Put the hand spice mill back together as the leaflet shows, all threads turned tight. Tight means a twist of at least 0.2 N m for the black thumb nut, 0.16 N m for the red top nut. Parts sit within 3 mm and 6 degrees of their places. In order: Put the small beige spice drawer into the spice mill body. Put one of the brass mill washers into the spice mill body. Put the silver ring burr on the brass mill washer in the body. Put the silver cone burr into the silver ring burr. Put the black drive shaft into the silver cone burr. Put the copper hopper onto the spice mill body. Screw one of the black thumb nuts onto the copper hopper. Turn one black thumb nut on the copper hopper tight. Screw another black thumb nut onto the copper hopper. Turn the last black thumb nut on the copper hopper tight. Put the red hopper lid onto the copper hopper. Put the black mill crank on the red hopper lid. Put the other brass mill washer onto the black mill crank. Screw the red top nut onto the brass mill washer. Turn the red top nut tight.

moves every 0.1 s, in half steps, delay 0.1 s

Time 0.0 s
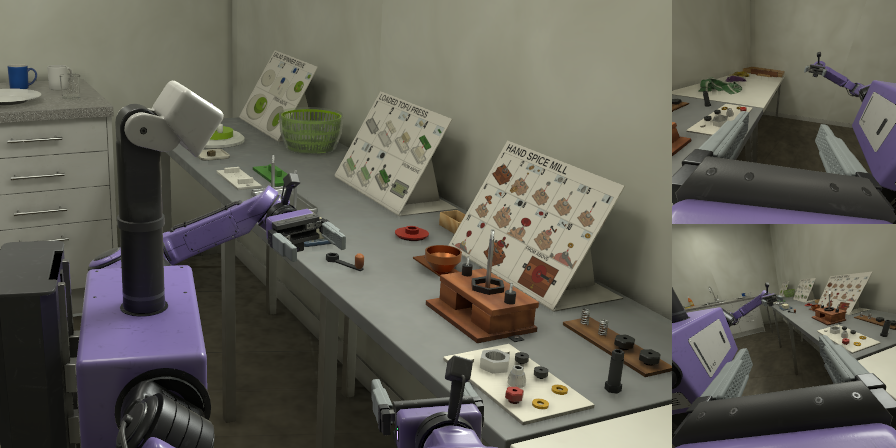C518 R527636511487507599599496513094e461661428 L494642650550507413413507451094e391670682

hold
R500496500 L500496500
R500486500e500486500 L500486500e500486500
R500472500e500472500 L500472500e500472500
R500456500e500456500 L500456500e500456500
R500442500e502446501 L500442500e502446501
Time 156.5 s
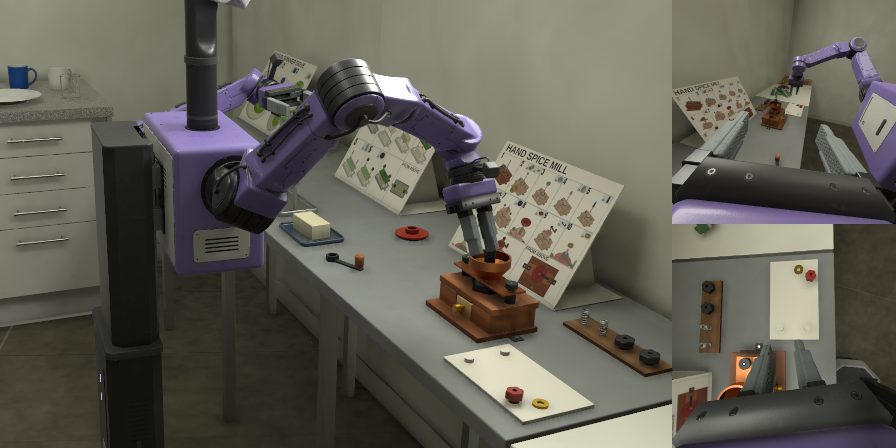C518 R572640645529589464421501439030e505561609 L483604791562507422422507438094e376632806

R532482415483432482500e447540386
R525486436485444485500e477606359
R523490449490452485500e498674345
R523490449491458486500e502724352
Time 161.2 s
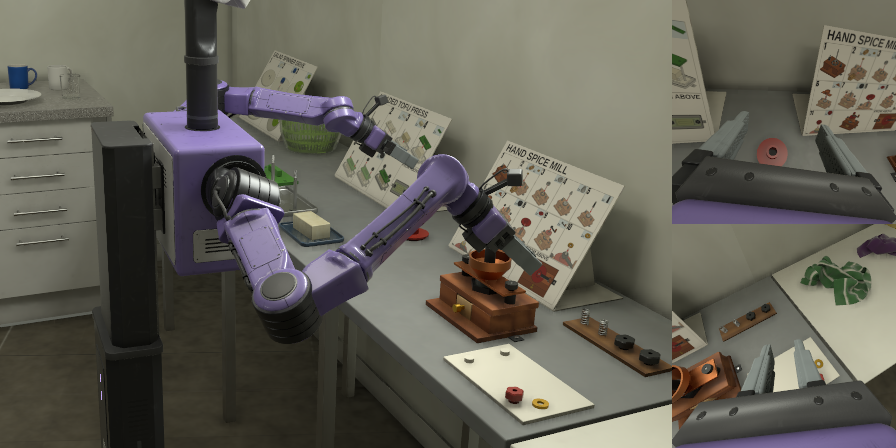C518 R585632611574567504505500400030e483634567 L549639806582555516520499402094e423606821

hold
hold
hold
L500510500500500500466
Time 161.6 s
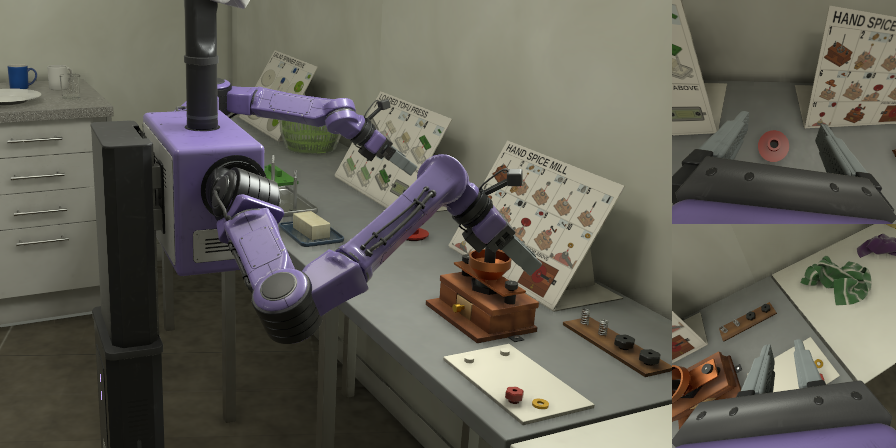C518 R585632611574567504505500400030e483634567 L548642805579559517520500402094e424606821

L502524501
L503550504
L504574505
R500500500 L508596506
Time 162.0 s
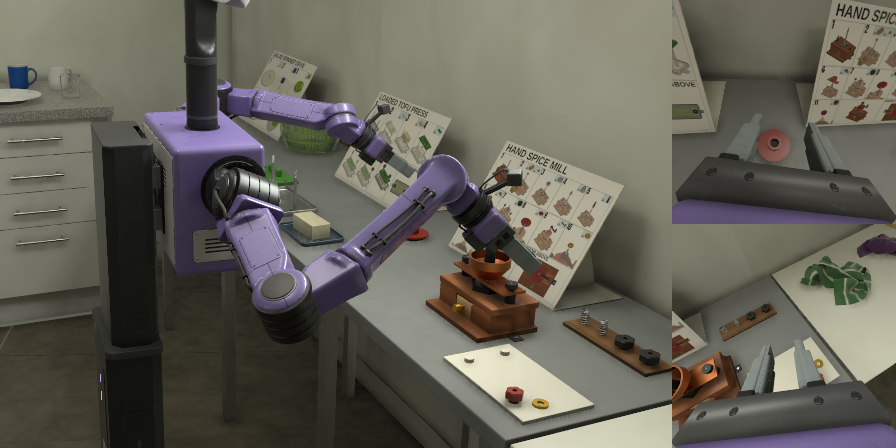C518 R585632611574567504505500400030e483634567 L548646805579559517521500402060e424606821

L508610506499500502500
L511606506
L513592505
L514572503e523528499
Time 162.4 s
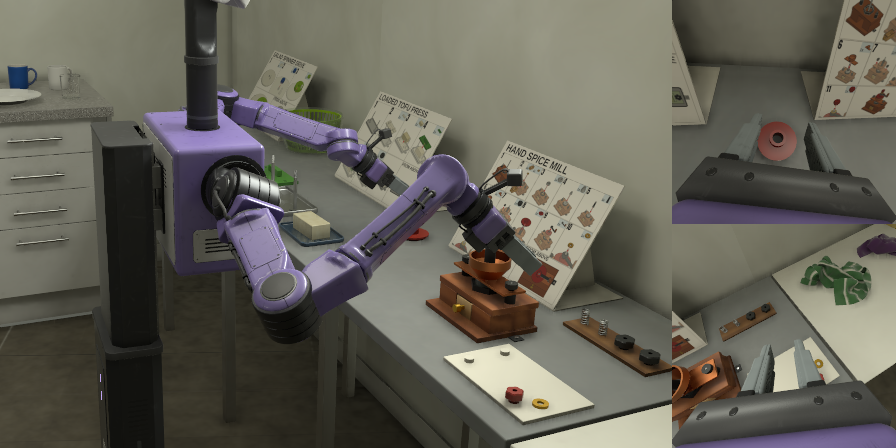C518 R585632611574567504505500400030e483634567 L550662806579559516521500402060e427610821

L514556503
L510538503
L508524502
hold
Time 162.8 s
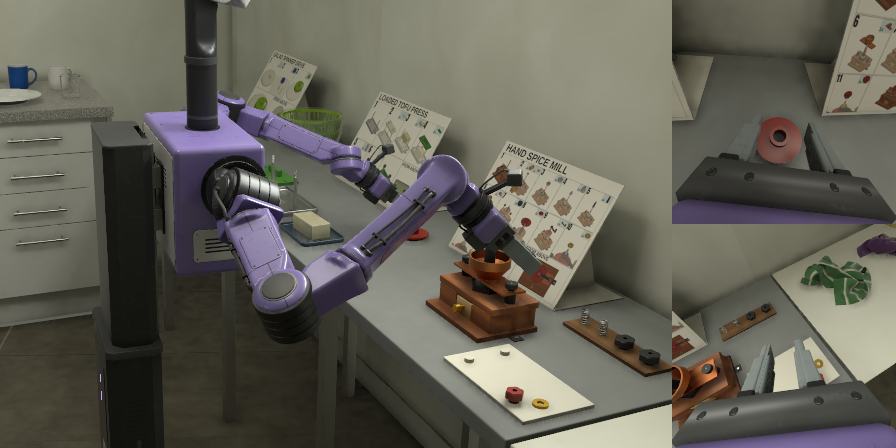C518 R585632611574567504505500400030e483634567 L552671807579559516520500402060e431614820

hold
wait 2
L504510502
L510522503
L516538504
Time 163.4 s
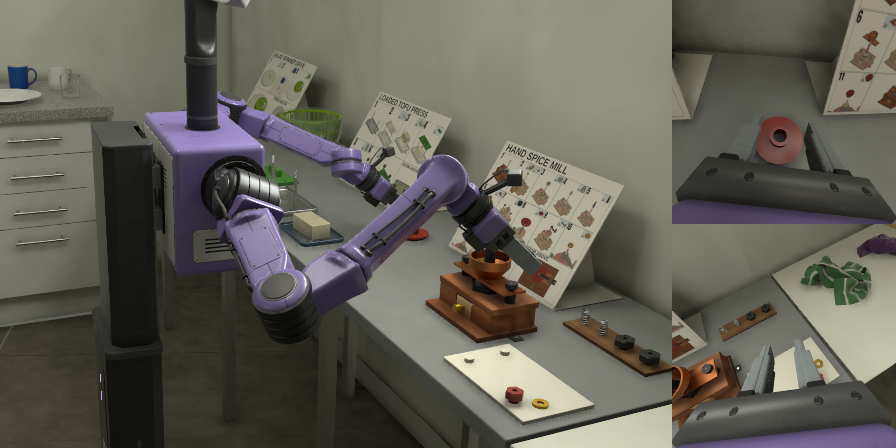C518 R585632611574567504505500400030e483634567 L552672807579559516520500402060e432615820

L517550502
L514554503
L508550502
L502538501501500498500
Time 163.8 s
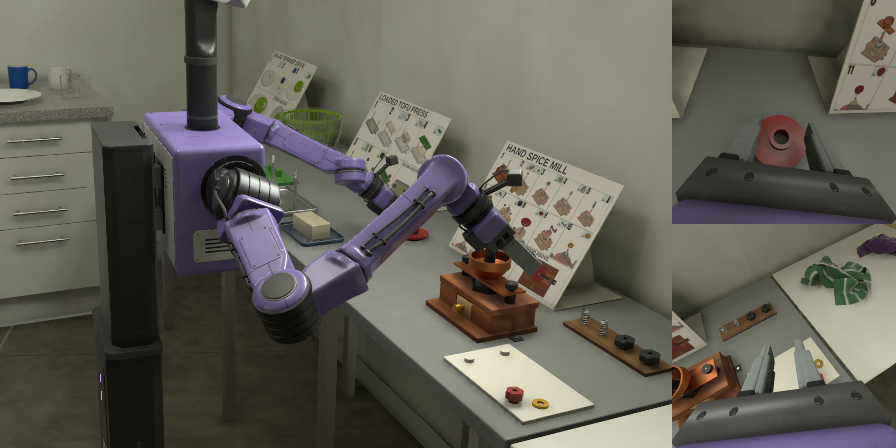C518 R585632611574567504505500400030e483634567 L555679807579559516520500402060e435617819

L499526502
hold
hold
hold
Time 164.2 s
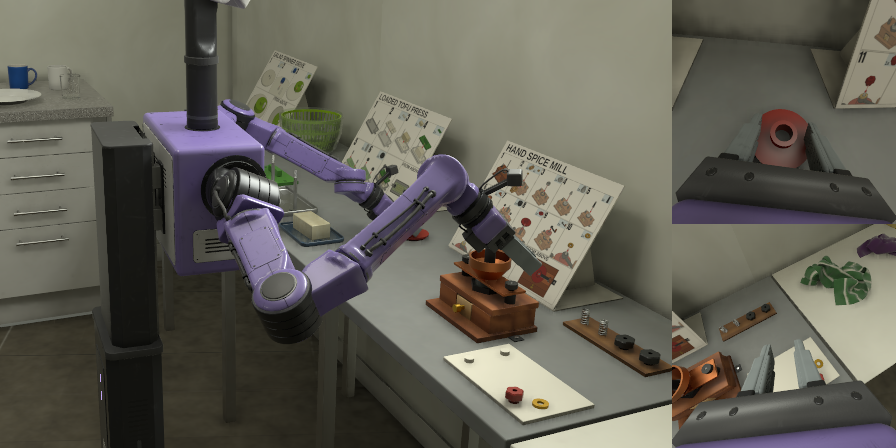C518 R585632611574567504505500400030e483634567 L555684807579559517520500402060e437619819

L500502500500500500460
L500502500500500500460
L500502500500500500460
L500502500499500502465
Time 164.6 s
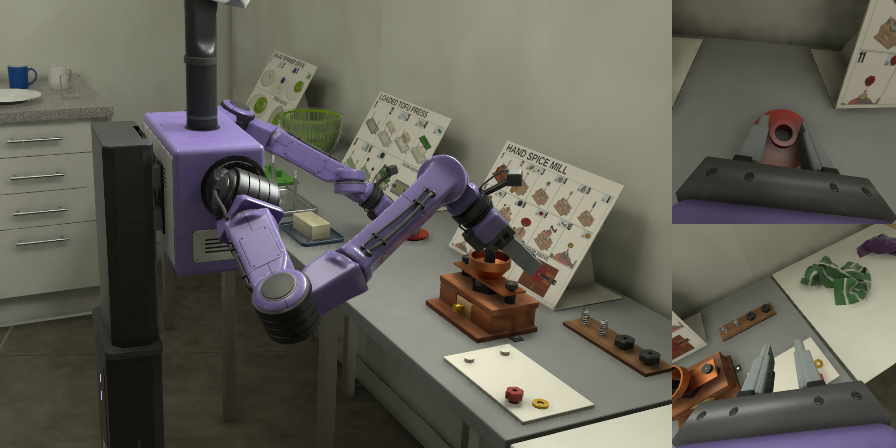C518 R585632611575567504505500400030e483634567 L555684807579558517520500402035e437620819

hold
hold
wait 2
L500492500
L501478498
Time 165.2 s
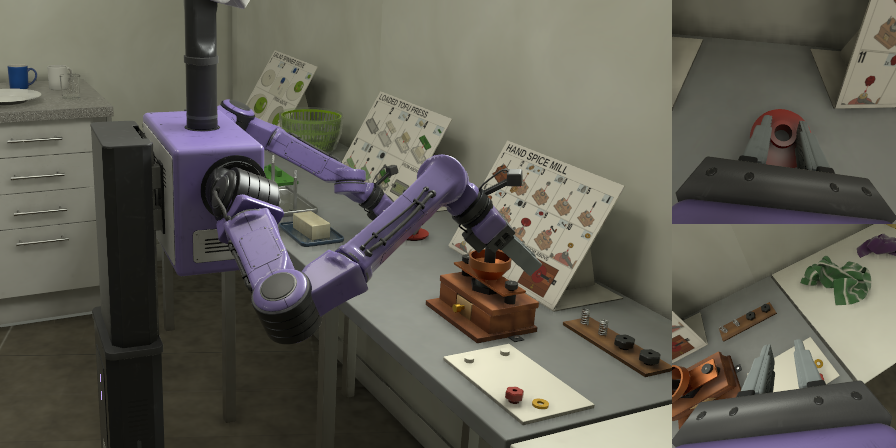C518 R585632611574567504505500400030e483634567 L555684807579559517520500402035e437619819

L502452492500502500500
L504432480500504500500
L509428453500508500500
L517434425500514500500
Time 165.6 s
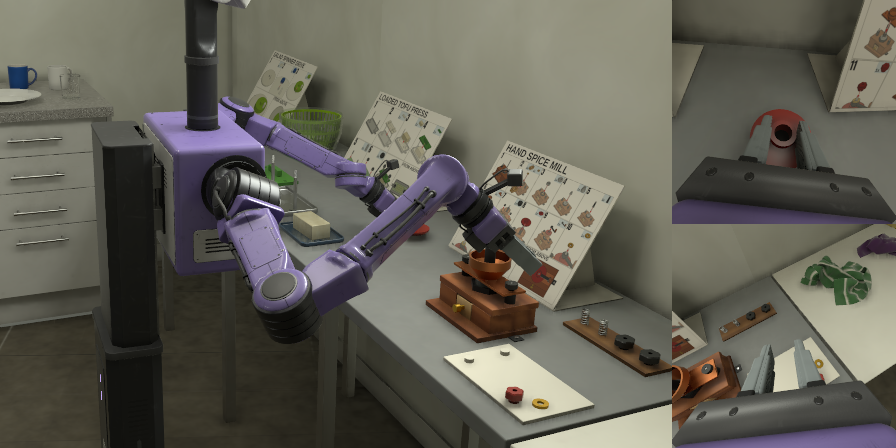C518 R585632611574567504505500400030e483634567 L555679806579559516520500402035e436617819

L526440396500520500500
L530444375500524500500
L531444365500526500500
L529444359500526500500
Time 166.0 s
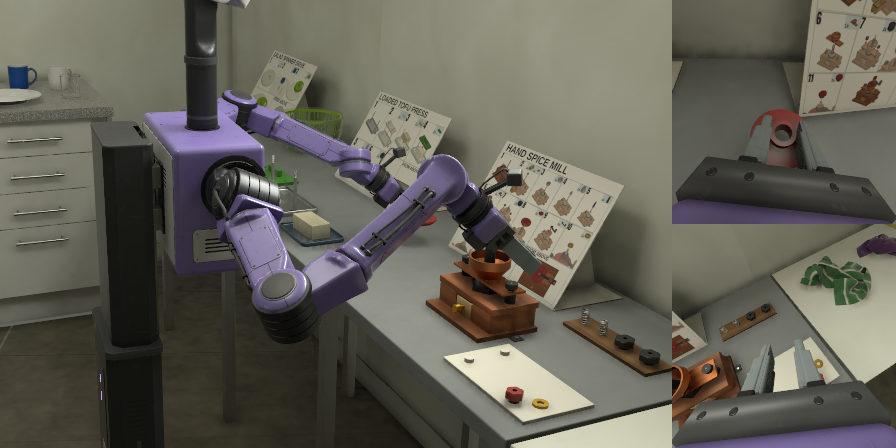C518 R585632611574567504505500400030e483634567 L559669793580559509511500401035e440612818

L530444358500526500500e559480475
L530444358500528500500e564478468
L532446359500528500500
L531444360500528500500
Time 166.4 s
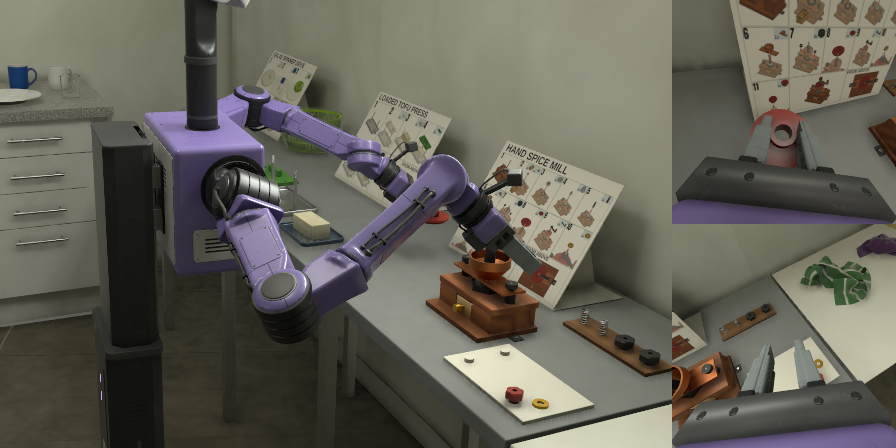C518 R585632611575567504505500400030e483634567 L564660771581559498497500400035e449609814

L529444359500526500500
L529444359500526500500
L529444359498526499500
L529444359498528499500
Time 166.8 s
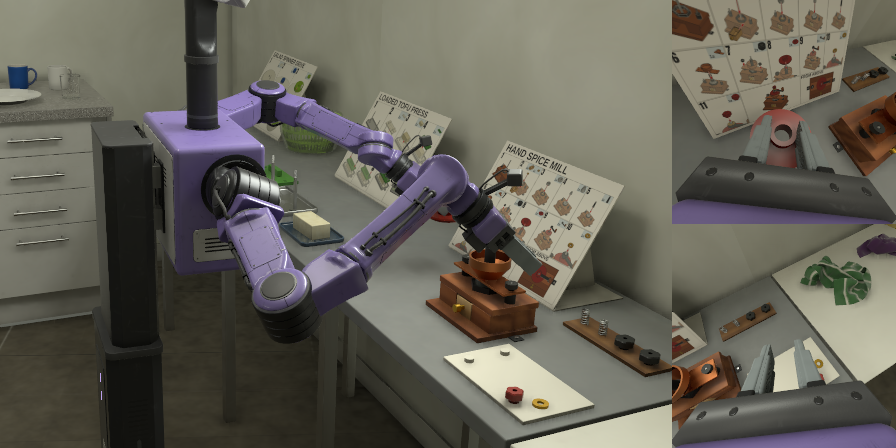C518 R585632611574567504505500400030e483634567 L569651749579559486483500402035e460604807

L528444361499528497500
L528444361501526498500
L527444360501526498500
L528442358500526500500
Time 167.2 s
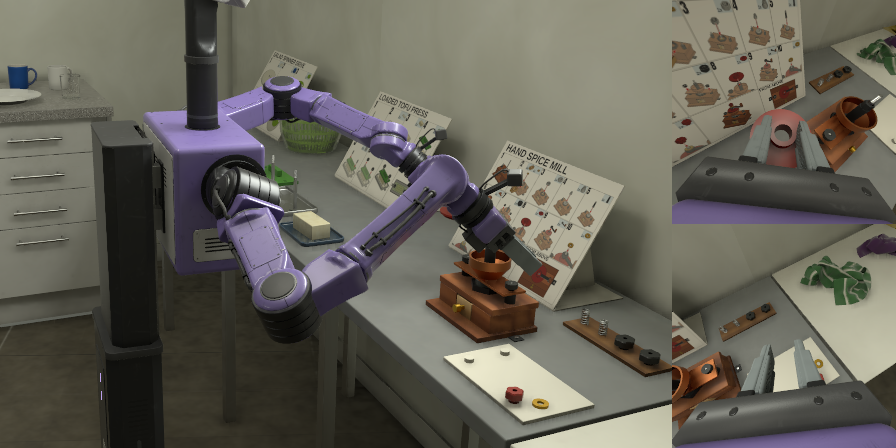C518 R585632611574567504505500400030e483634567 L573643727576559474468500405035e470599797

L527444360500526500500
L527444360498526499500
L526446366498526499500
L524450373498524499500
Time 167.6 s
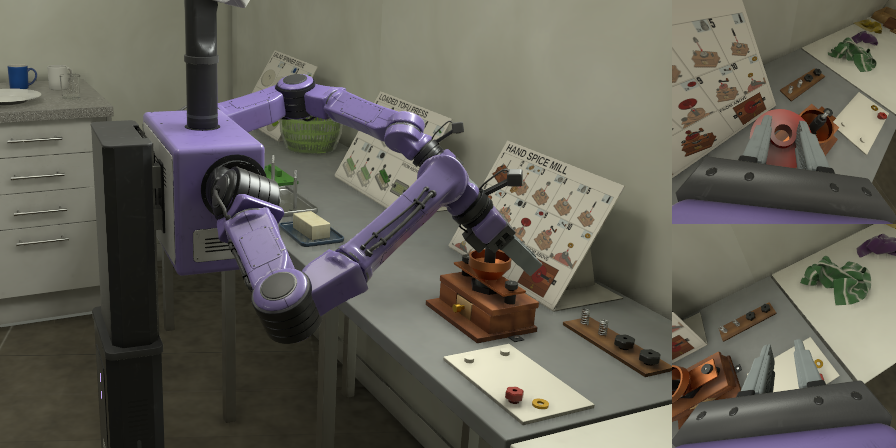C518 R585632611574567504505500400030e483634567 L578634705572560464455500411035e479596784

L520470393498522499500
L517492416498516499500
L510524447498510499500
L507548470501506498500
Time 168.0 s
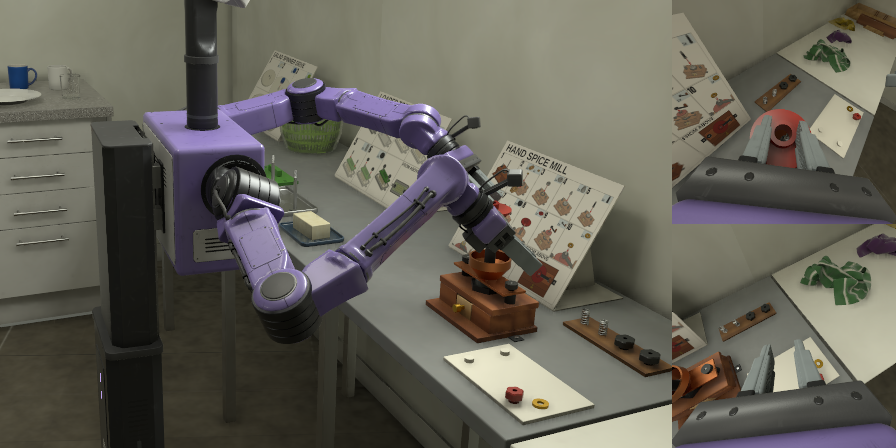C518 R585632611574567504505500400030e483634567 L582629686567559455445500417035e485596770

L502558488
L502558496
L500542500
L499530502
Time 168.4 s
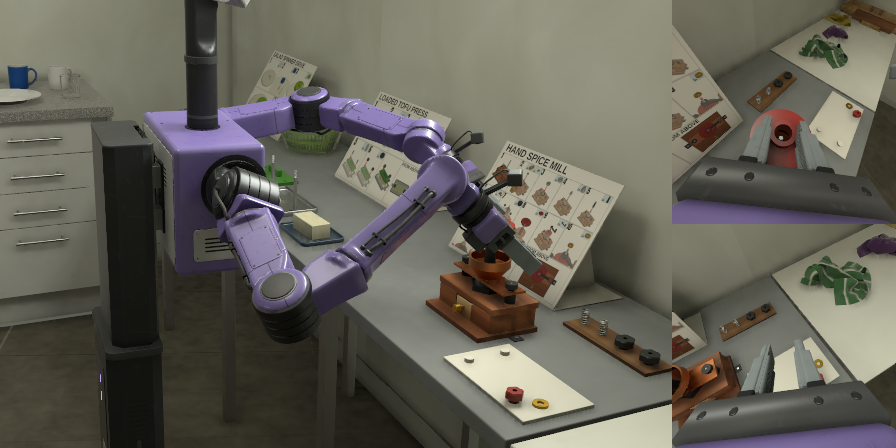C518 R585632611574567504505500400030e483634567 L583636683566559454442500418035e487600767

L497516501
hold
hold
L500500500
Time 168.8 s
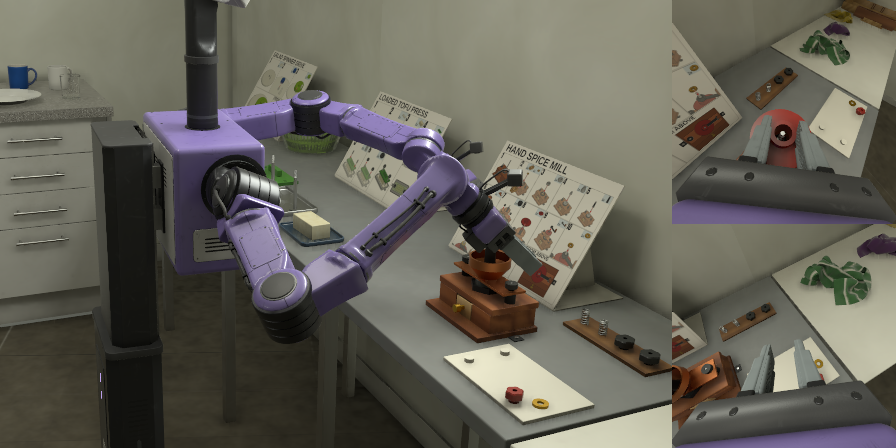C518 R585632611574567504505500400030e483634567 L582640683566559454442500418035e487602768

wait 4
L500504500
L500508500
L500514500
L500516500
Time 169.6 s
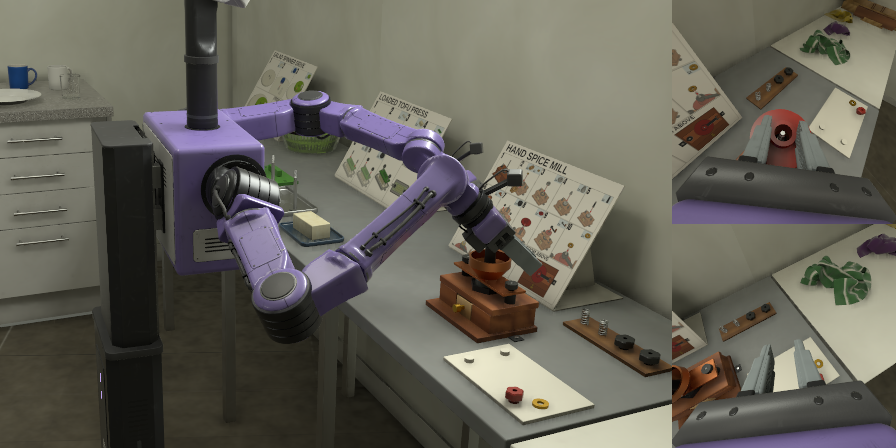C518 R585632611574567504505500400030e483634567 L582641682566559454442500418035e487603767

L500516500
L500516500
L500514500
L498514499
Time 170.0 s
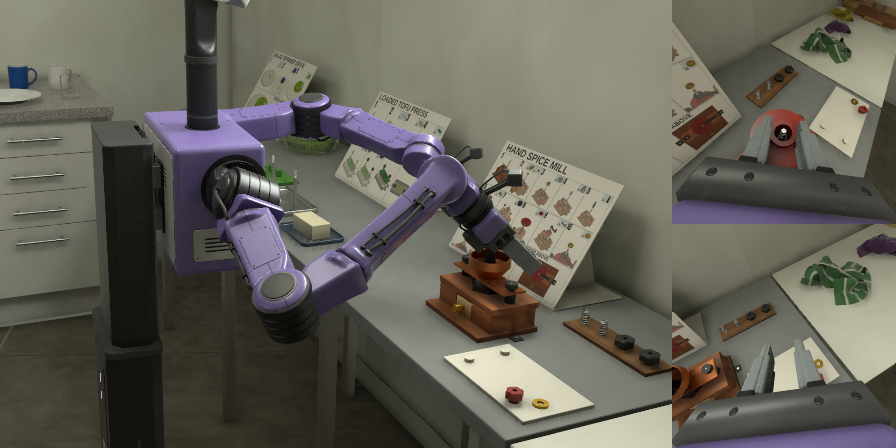C518 R585632611574567504505500400030e483634567 L583643682566559454442500418035e487604767

L498514499
L497516501
L499516502
L499516502
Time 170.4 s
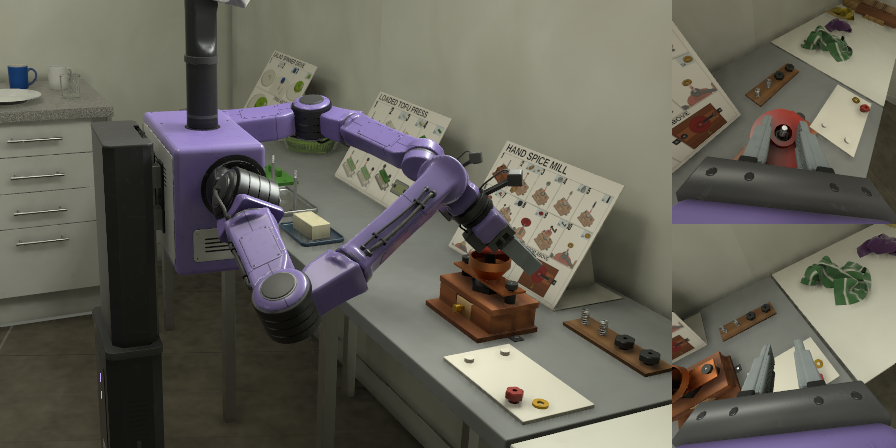C518 R585632611574567504505500400030e483634567 L582646682566559454442501418035e487605767

L500516500
L500516500
L500514500
L500514500
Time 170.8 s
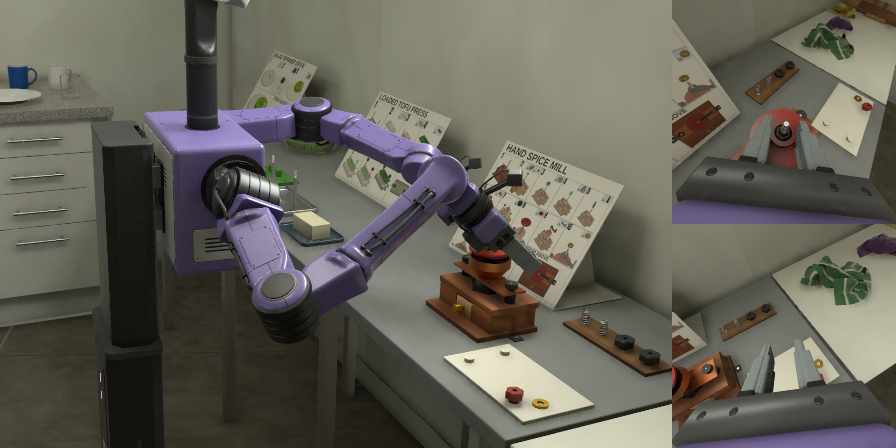C518 R585632611574567504505500400030e483634567 L583648682566559454442500418035e488606767

L500514500
L500514500
L499512502
hold
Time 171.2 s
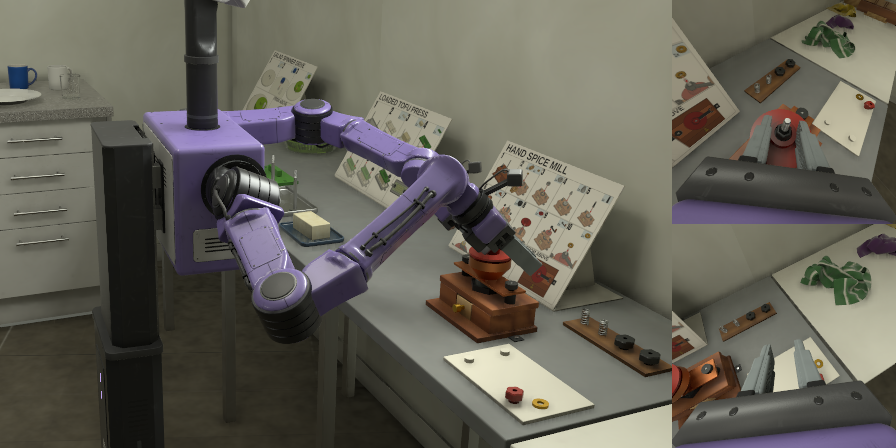C518 R585632611574567504505500400030e483634567 L583651682566559454442501418035e488608767

hold
hold
hold
L500500500500500500517
hold
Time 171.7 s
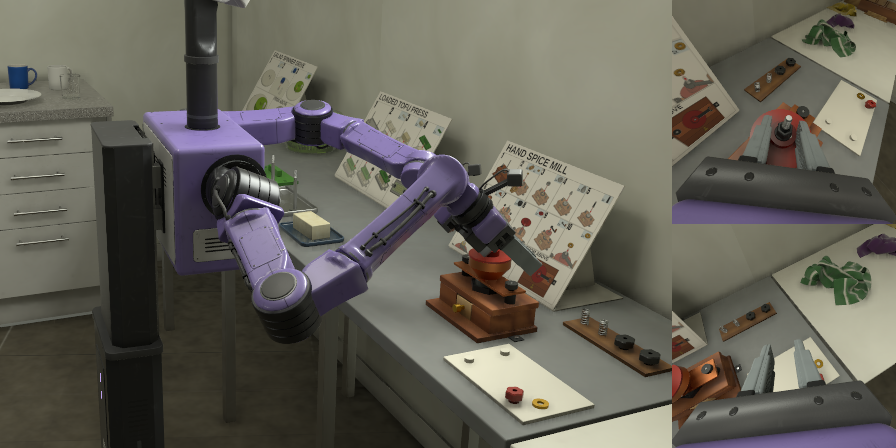C518 R585632611574567504505500400030e483634567 L583652683566559454442500418035e488608767

hold
hold
R499500502500500500520 L500496500
R496502512500496500500 L498486499
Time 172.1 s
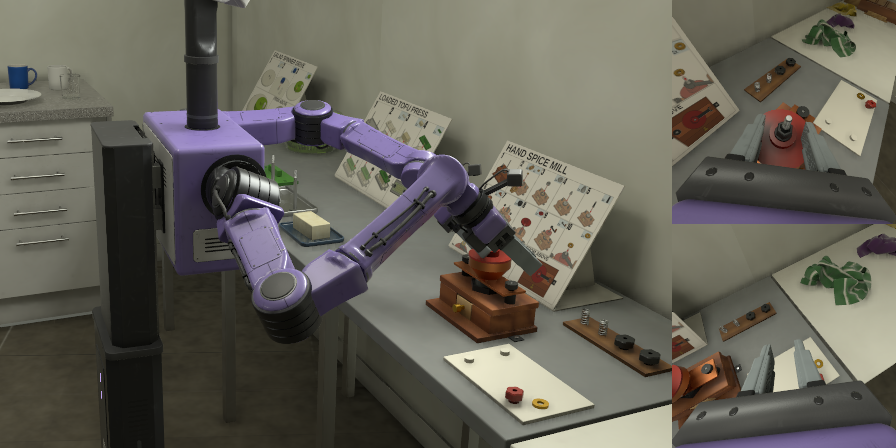C518 R585632611574567504505500400030e483634567 L583652682566559454442500418052e488608767

R491504525499492502500 L499472502
R484508548499484502500e498486495 L494454511500498500500
R475512573501478503500e499476493 L490444524500494500500
R464518601501468503500e498470490 L477450551500488500500
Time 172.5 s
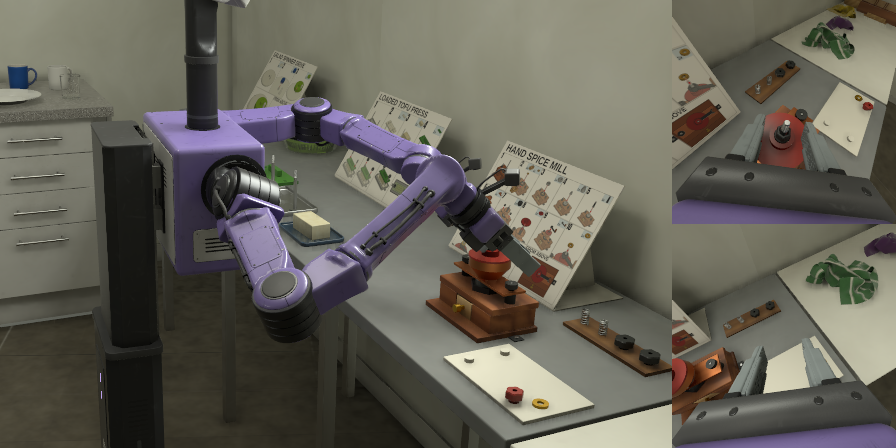C518 R584633615574567507510500400050e483634567 L582647683566559454443500418052e488606768

R455522623501460503500e510474498 L465466579501482503500
R449524638500456504500 L452480608501478503500
R448526645500454504500 L444486627501474503500
R447526646500452504500 L438490639501470503500
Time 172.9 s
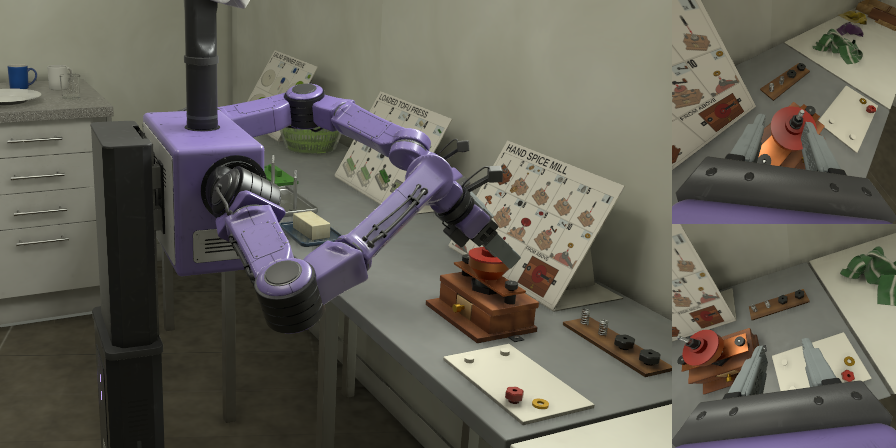C518 R577636634570568521530500404050e484629566 L577642695570560460451500413052e483600777

R446528645499452502500 L436490643501468503500
R444526644499452502500 L435490644501468503500
R442526644498452504500 L435492644502468505500
R438526642500452504500 L435492644502470505500
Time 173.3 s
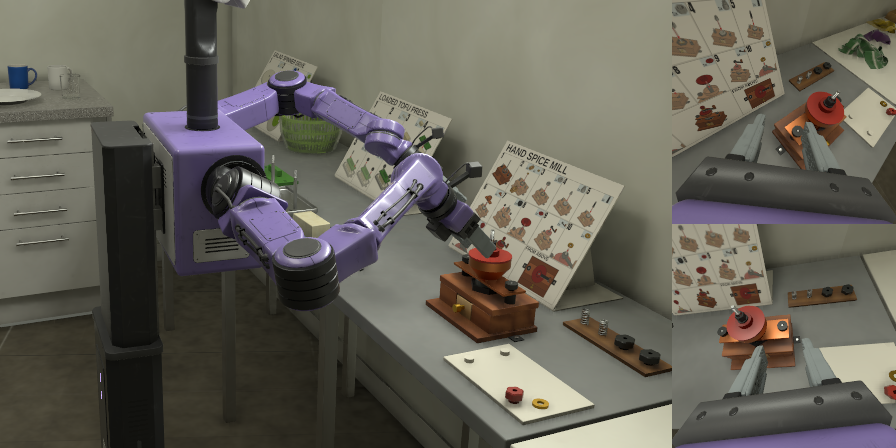C518 R569641657561570537553499415050e490621567 L567640717575560473466500406052e473596793

R437528641500452504500 L435492644502468505500
R431528638498452504500 L434492646500468504500
R429528639498450504500 L433490643500468504500e398504568
R425526637499450502500 L432490645501468503500
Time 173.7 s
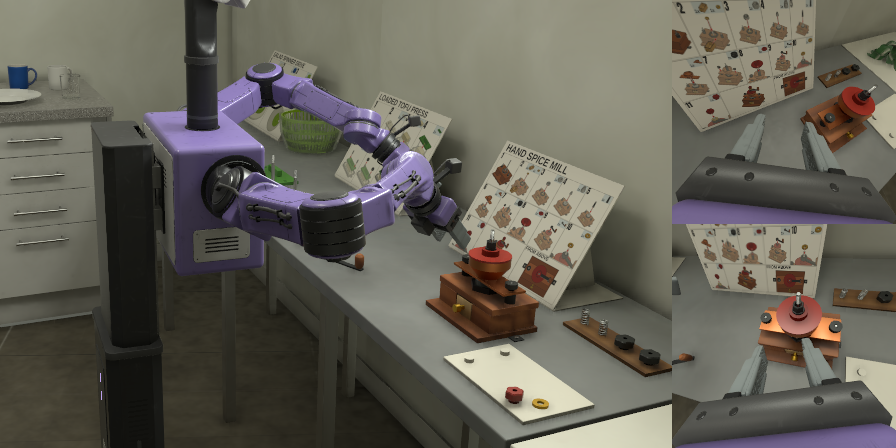C518 R559645678549572550572500431050e499603572 L557638739577562486482500402052e458593805

R422526635499450502500 L432492645502468505500
R419528631499452502500 L432492645502468505500
R417526630499452502500 L433492643500468504500
R415526627499452502500 L433492643500468504500
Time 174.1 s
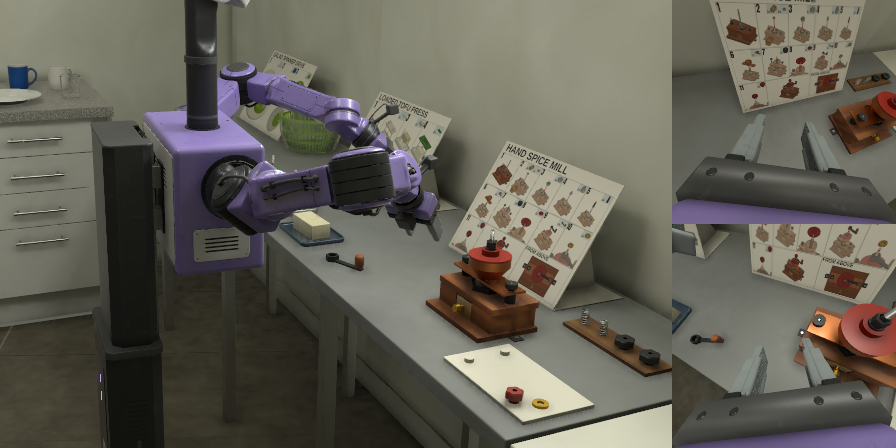C518 R547649699533573560588500452050e510589585 L546637762577563499499500400052e441595815

R412526628499450502500 L432490645501468503500
R409526624499450502500 L432492645500468504500
R406526622497452501500 L430490644500468504500
R405526619497452501500 L430492644500468504500
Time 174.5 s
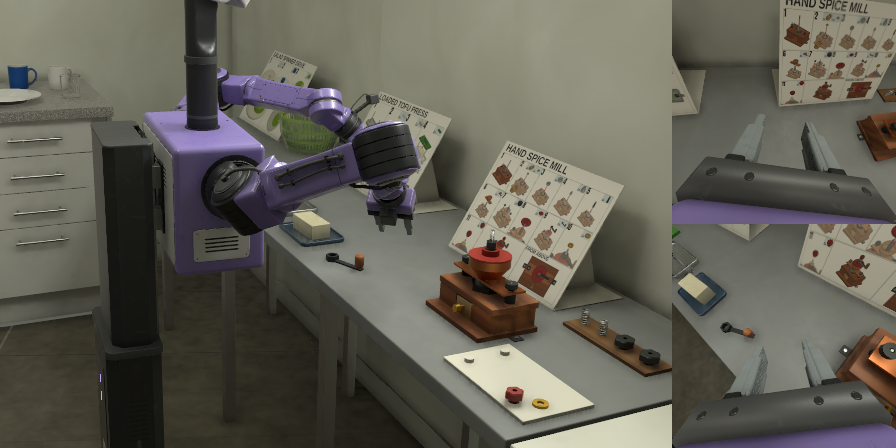C518 R534654719516574565597500476050e519583602 L536635784576564512516500401052e423599820

R403526618497452501500 L430490644500468504500
R404524617497452501500 L430492644500468504500
R404524617498452499500 L431492642500468504500
R406524613498454499500 L435492635500470504500
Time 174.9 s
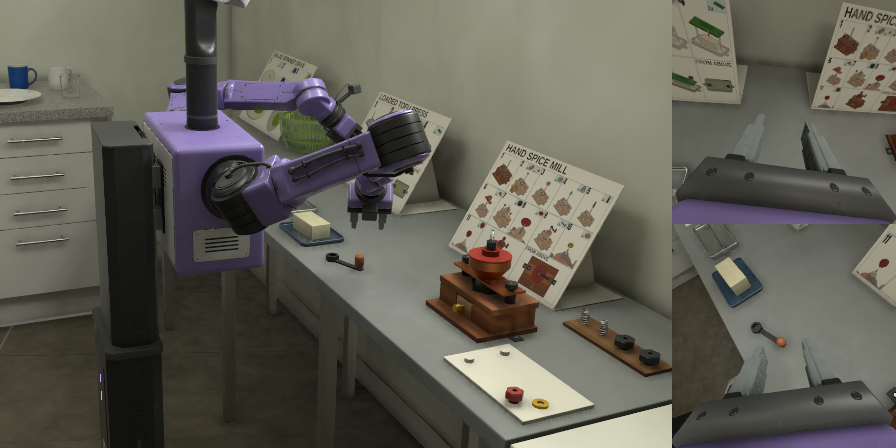C518 R519658737499576565600500501050e526582622 L525633806572566524532499405052e408606820

R412526607500456500500 L440492622501474503500
R426532592500464500500 L453494597501478503500
R443538574500472500500 L464496572499484502500
R462542555 L478496545499488502500
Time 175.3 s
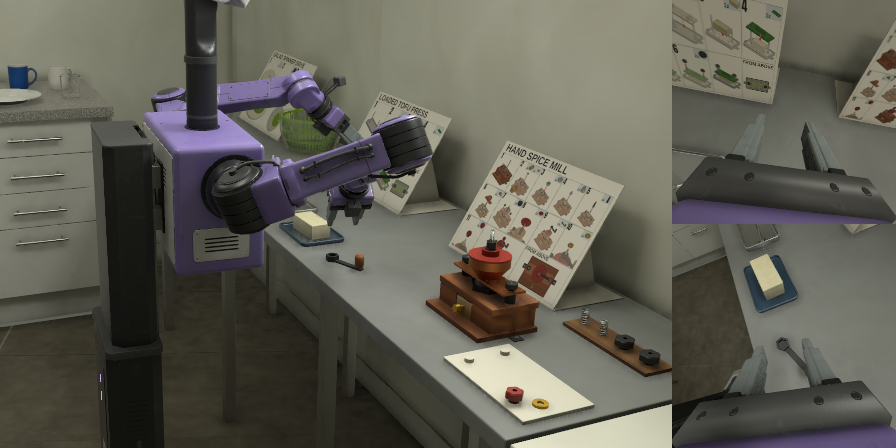C518 R505663753484577562597501524050e529588641 L516632825567567533544500410052e398612819

R479540536501490498500 L488498527
R491532522 L493498514
R496524512
hold
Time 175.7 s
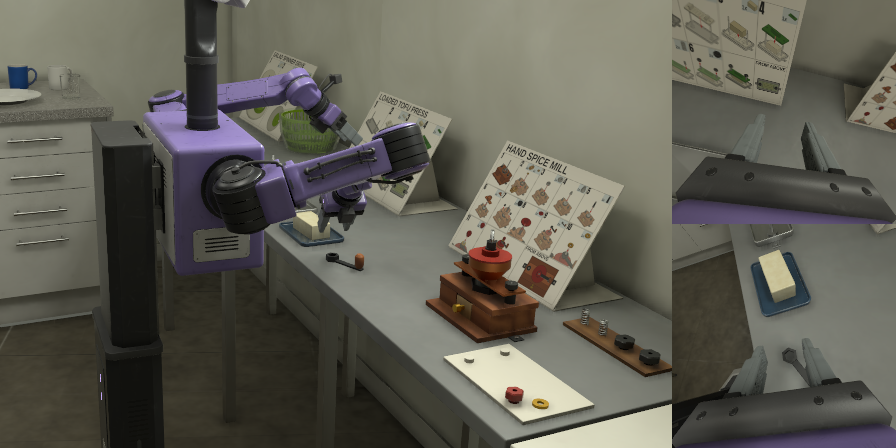C518 R501669759481577561596500530050e529594650 L514632829565567535548500412052e396614818

hold
hold
R502502501
R500510504
R501522507
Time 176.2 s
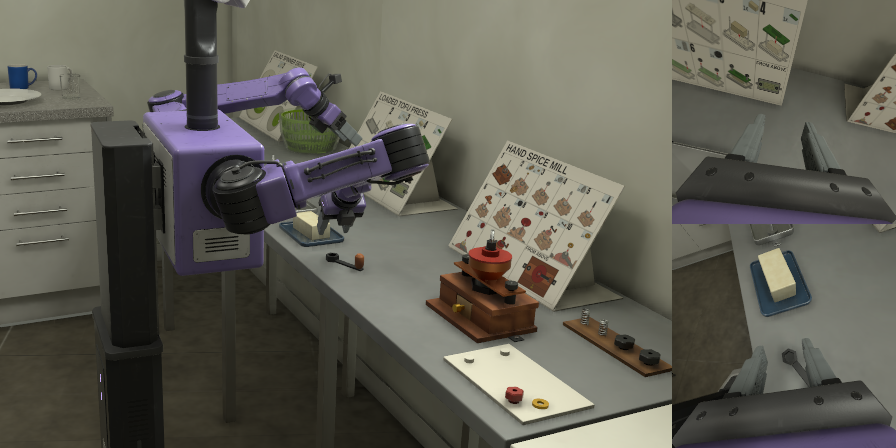C518 R501670760481577561595500530050e529594651 L513632829565567535548500412052e396614818

R498542512
R499558515
R500564513
R500560509
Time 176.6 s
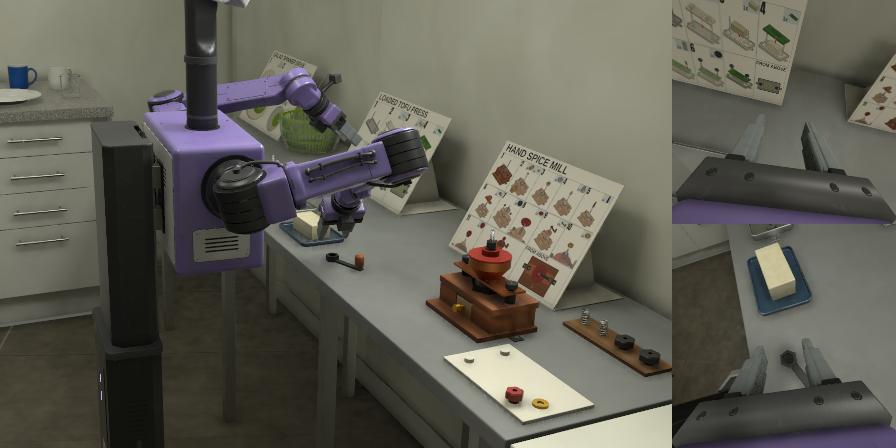C518 R501675761481577561595500530050e529597654 L513632829565567535548500412052e396614818

R500552504
R500544500
R500534500
R500524500e499508506
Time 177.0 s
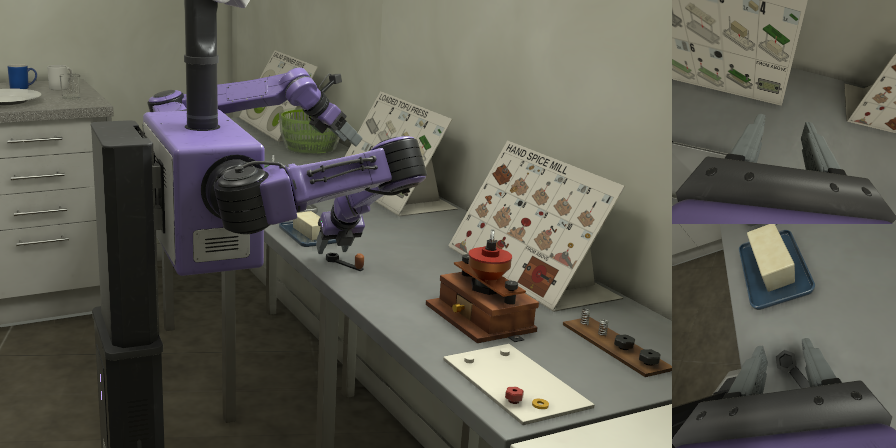C518 R501684763481577561595500530050e529602657 L513632829565567535548500412052e396614818

R500514500e498506508
Re498500504
hold
R500500500500500500460
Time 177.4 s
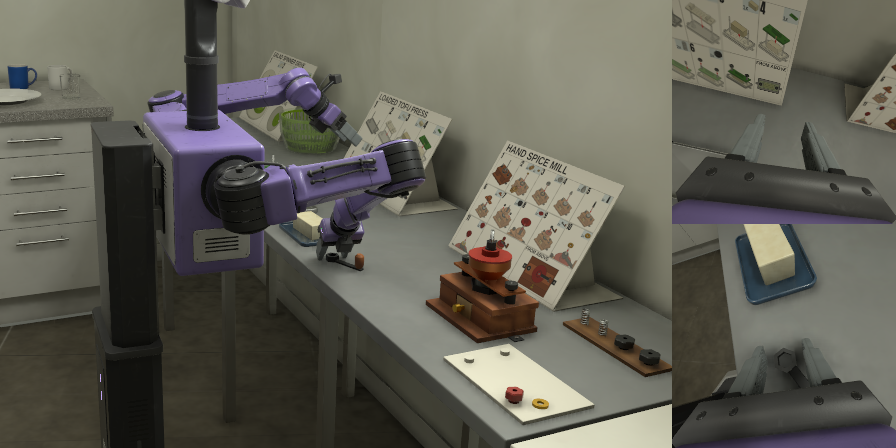C518 R501687763481577561595500530050e529603658 L513632829565567535548500412052e396614818

R500500500499500502460
R500500500500500500465
hold
hold
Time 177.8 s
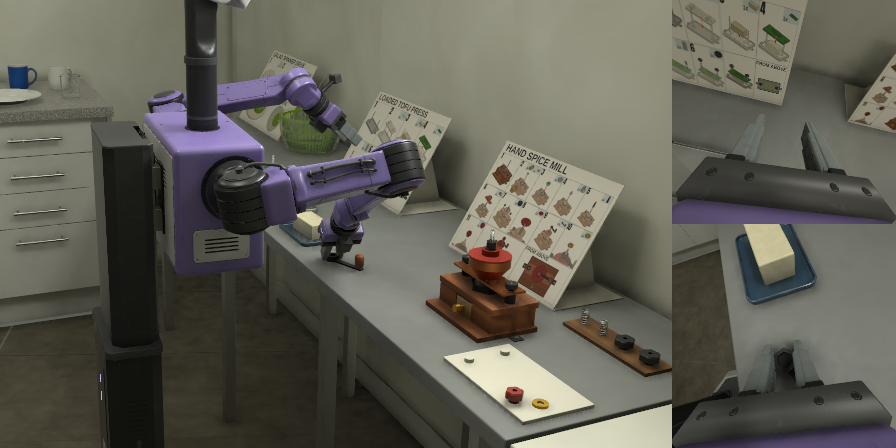C518 R501687763481577561596500530027e529603658 L513632829565567535548500412052e396614818

hold
hold
R500488500
R501474498
R507450495
